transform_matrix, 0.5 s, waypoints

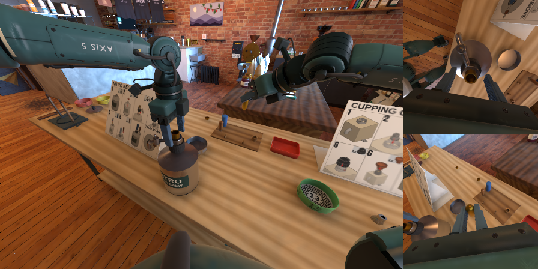R 511 -217 304, 74 26 -63, 34 -94 1, 17. L 445 22 228, -1 -1 -100, 88 -47 0, 64. Base. Head -8 37. Camera 115 -12 472, 79 -11 -60, -14 -99 0
right matrix: 0.587 0.337 0.736 0.511 0.218 -0.941 0.258 -0.217 0.779 0.009 -0.626 0.304; gripper: 0.017
left matrix: 0.473 0.881 -0.008 0.445 0.881 -0.473 -0.010 0.022 -0.012 -0.002 -1.000 0.228; gripper: 0.064
base: 0.000 0.000 0.000
head: -0.138 0.648

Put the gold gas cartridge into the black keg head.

right matrix: 0.587 0.338 0.736 0.511 0.218 -0.941 0.258 -0.217 0.779 0.009 -0.626 0.304; gripper: 0.009
left matrix: 0.473 0.881 -0.007 0.446 0.881 -0.473 -0.010 0.022 -0.012 -0.002 -1.000 0.209
